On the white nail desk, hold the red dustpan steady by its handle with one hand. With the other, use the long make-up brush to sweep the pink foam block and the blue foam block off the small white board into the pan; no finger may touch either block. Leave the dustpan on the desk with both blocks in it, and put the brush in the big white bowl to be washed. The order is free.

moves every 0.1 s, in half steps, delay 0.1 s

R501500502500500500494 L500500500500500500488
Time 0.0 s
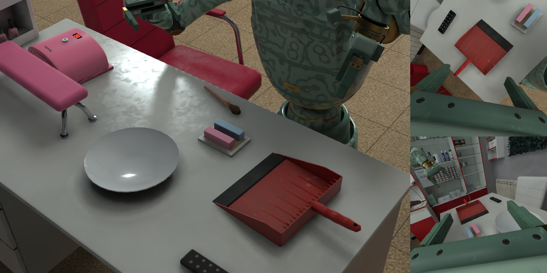C540 R460691592540506408408498460110e464741684 L567690509462590480522530593110e658648536

R507506501504496500500 L500508491502504499500
R516514501512488501493 L501524479504508500481
R525524500519482501500 L501544459508514498500
R533532503524478503494 L501562441512520496488
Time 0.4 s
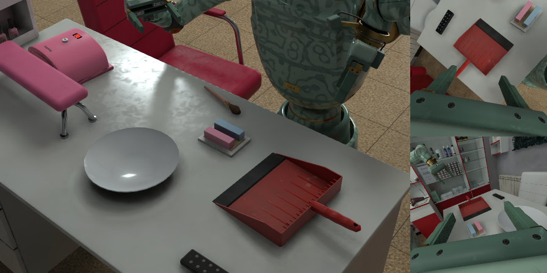C540 R464694592546514413412501453098e462738685 L567695504462591485527526592086e657651533

R536536504527476504500 L499574433514524497500
R534534505527474504494 L500576430514526497488
R534536505530476505500 L500576428514526497500
R532536506529478508494 L500576428514526497500
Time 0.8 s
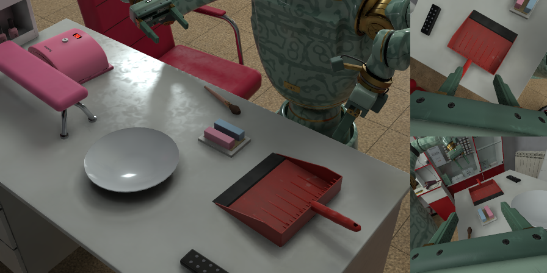C540 R471702593561532427421510439086e456730686 L567712489463593503545515588063e649655524

R533536507530478509500 L501576429514526497500
R531534507529480512493 L501576429512526498500
R531534507530482514500 L498578431512526498500
R531534507529482516495 L496580437512524498500
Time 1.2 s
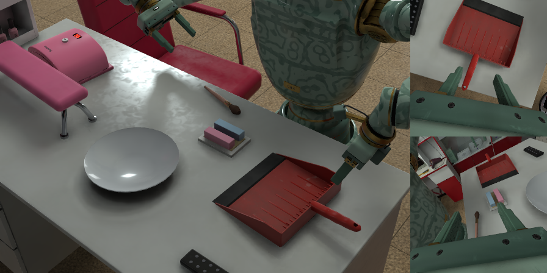C540 R478710594567552446430518431073e451722683 L567729474467592521562505578063e633661514

R526534507529484516500 L490580455510518497500
R526532507528486519494 L484576483506512499500
R526532507527488522500 L483560502
R526530507527490522494 L487542509
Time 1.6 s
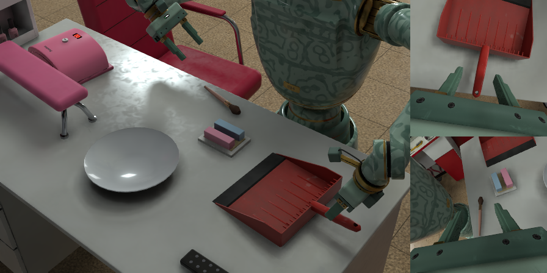C540 R484718595563571467435524428062e446716675 L564745468471591529569499572063e620671508

R524530508527492522500 L493522508
R523530506526492525494 L497508504
R521530505526494527500
R521528505524496528500
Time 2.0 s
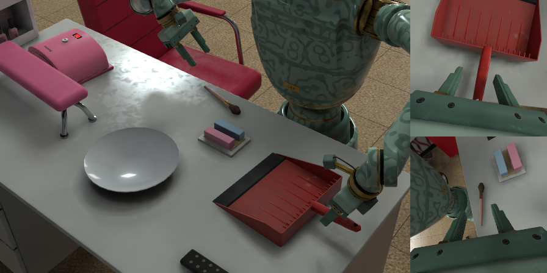C540 R489724596550586486434527430050e444712664 L563748469470591528569500572063e620672508

R521528505524496528500
R519528506522498529500
R518526504520500530500
R518524504521502532500
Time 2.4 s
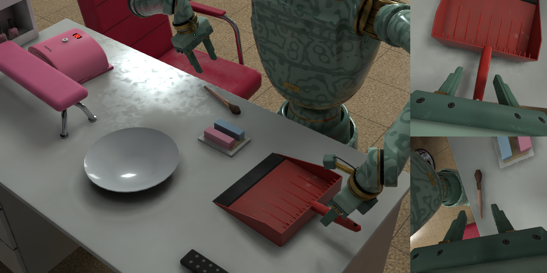C540 R493731596530595503430524433050e443707652 L563748469470591528569500572063e620672508

R518524504519504533500
R517524502517504532500
R515522503517504532500
R516522505515506533500e516464435
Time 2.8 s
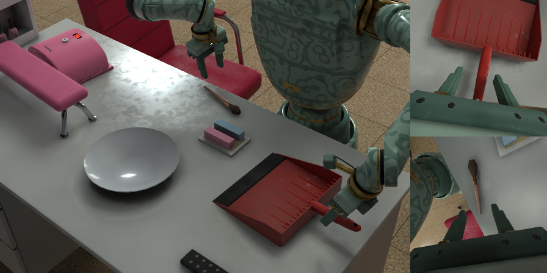C540 R497736597506599516423515438050e445701638 L563748469470591528569500572063e620672508

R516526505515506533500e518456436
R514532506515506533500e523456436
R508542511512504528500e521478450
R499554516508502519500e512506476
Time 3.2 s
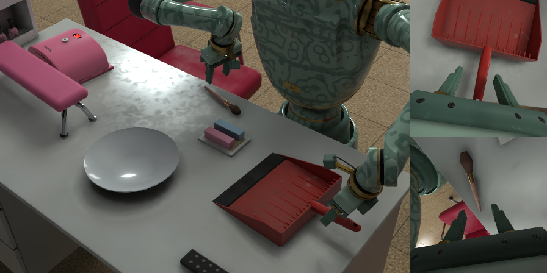C540 R500744598484595527418502443050e449694625 L563748469470591528569500572063e620672508

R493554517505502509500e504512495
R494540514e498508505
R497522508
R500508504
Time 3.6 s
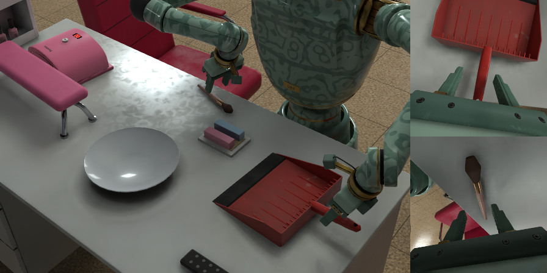C540 R499753601480594529418500443050e450696625 L563748469470591528569500572063e620672508

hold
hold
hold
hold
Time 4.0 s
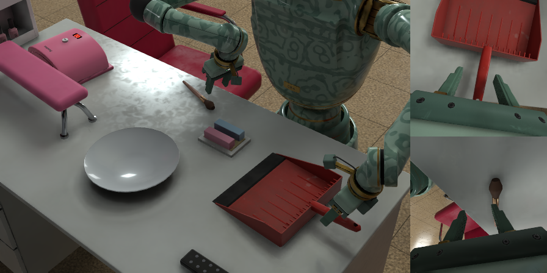C540 R499753601480594529418500443050e449696626 L563748469470591528569500572063e620672508

R481500508500502500503 L504512507
R463500515500504500509 L507526510500498500491
R449500522500506500500 L506530511
R441502526500506500503 L501530511500500500492
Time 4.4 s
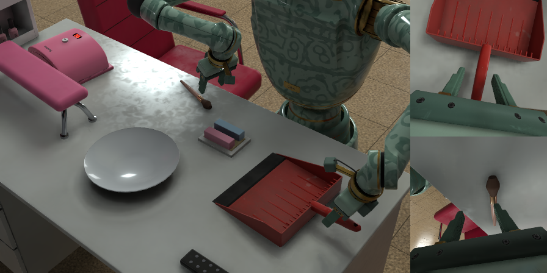C540 R491753604481594529416500446059e446694633 L564753470470591528568500573054e622674508

R448508525500504500500 L497526511
R461516520 L495520507
R477524517500502500500 L497510504
R487530514
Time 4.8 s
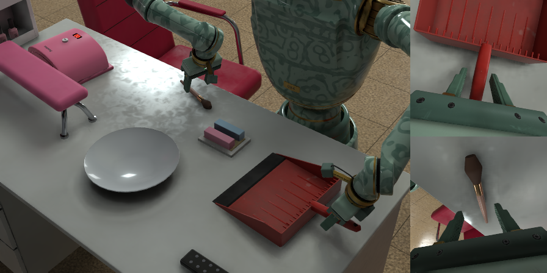C540 R483757608482594530415501448062e443694644 L564757472470591528569500573047e621676507

R492530511
R497524511
R498512505
hold
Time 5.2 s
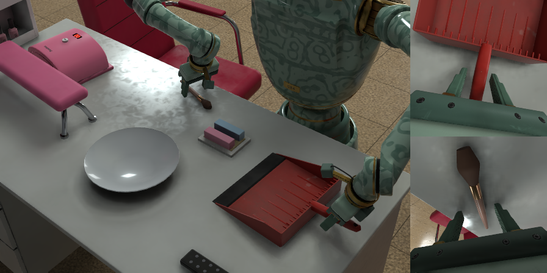C540 R481762610482594530415500448062e442697646 L563757472470591528569500573047e621675507

hold
hold
hold
L501498502
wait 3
R495500498 L501498502500500500494
R490502494500500500460 L501498502500500500460
R494500497500500500460 L501500502500500500460
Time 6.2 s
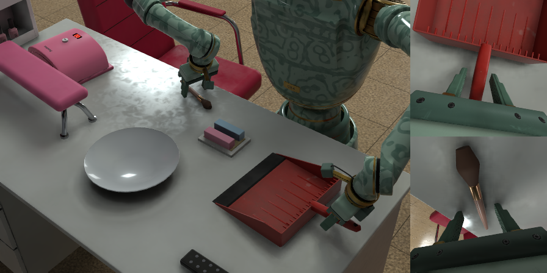C540 R480762610482594530415500448060e442697646 L564757472470591528569500573026e621675507

R499500498498500501460 L500500500
R500500500498500501478
hold
hold
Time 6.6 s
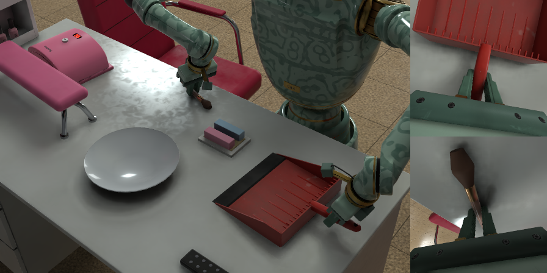C540 R480762609482594529415500448013e442697646 L564757472470591528569500573022e621675507

R501494502 L501498502
R501474502 L504486507500498500500
R502452499502502499500 L508474519
R508438494504512498500 L516474544501496502500
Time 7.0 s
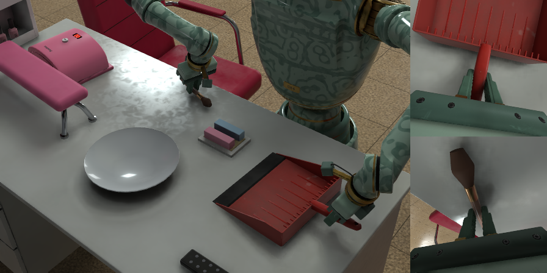C540 R480757609482594530414500448013e442694646 L564755474471592527568500573022e624673508

R514436488507522496500 L525484570501494502500e575484522
R518452484509530495500e506494477 L528494580501494502500
R521470480511534494500 L526500579504496503500
R521486480512536494500 L519506567
